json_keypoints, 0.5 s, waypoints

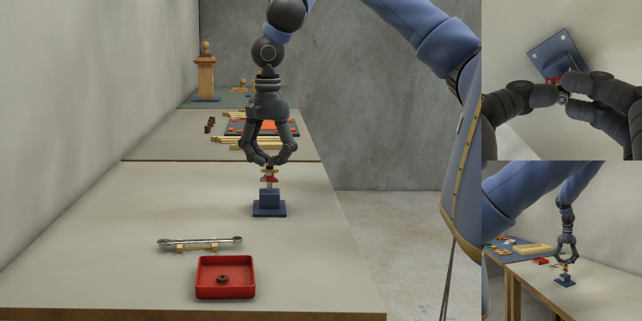R 584 -64 119, -1 0 -100, 88 -48 0, 3, tips 0 -14 159, 15 9 160, -15 15 160. Base. Camera 447 1229 440, 15 -96 -23, -99 -15 -1
{"arm": {"points": [584.3, -63.8, 238.7, 573.3, -58.6, 118.8, 593.8, -69.9, 118.7], "thumb": [0.0, -14.3, 159.1], "index": [15.2, 8.5, 160.0], "middle": [-15.2, 14.7, 159.7]}, "base": [0.0, 0.0, 0.000]}

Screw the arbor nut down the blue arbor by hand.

{"arm": {"points": [587.7, -67.7, 238.8, 583.7, -58.6, 118.8, 590.4, -77.5, 118.8], "thumb": [0.0, -9.3, 155.7], "index": [15.2, 6.9, 157.8], "middle": [-15.2, 8.8, 157.8]}, "base": [0.0, 0.1, 0.000]}
